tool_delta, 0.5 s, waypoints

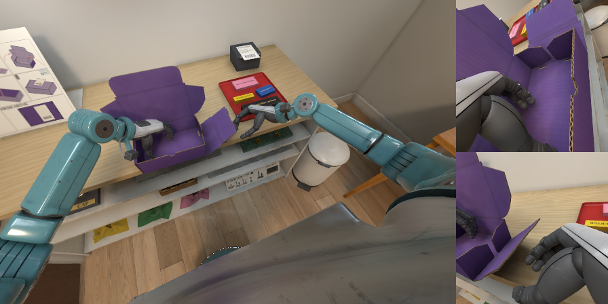R 40 482 392, -67 60 -43, -49 8 87, 35, tips 15 22 124, 21 71 125, 4 72 125. L -224 493 336, 1 100 -1, -52 0 -85, 72, tips 15 -4 125, 21 -91 126, 4 -93 125. Base. Camera 528, 0 85 53, 100 0 0

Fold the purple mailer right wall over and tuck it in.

R503500500500500500499t500500500i500500500 L499500506500500499508t500505499i500497500m500498500
